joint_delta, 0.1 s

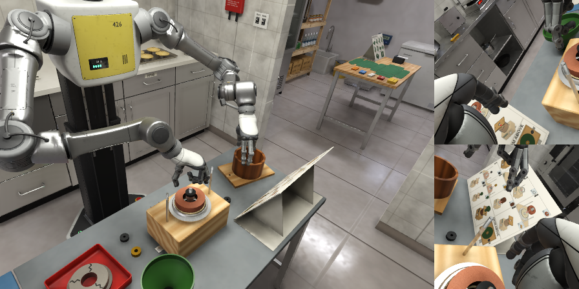R joints 51 37 -66 109 43 -57 29, 600 -4 243, 0 1 -100, 61 80 1, 62, tips 11 4 134, 19 103 136, 5 61 119, -11 43 71. L joints 30 53 -38 115 49 -63 20, 618 239 264, 0 0 -100, -82 57 0, 104, tips 9 10 133, 26 -113 135, 7 -113 135, -11 -43 72. Torso joints 889. Base. Camera 1096 -489 865, -53 64 -56, 72 68 10

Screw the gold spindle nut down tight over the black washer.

R500500500500500500500539t498487499i506508500m502544518r500500500 Lt500501500i500500500m500500500r500500500 B500500500
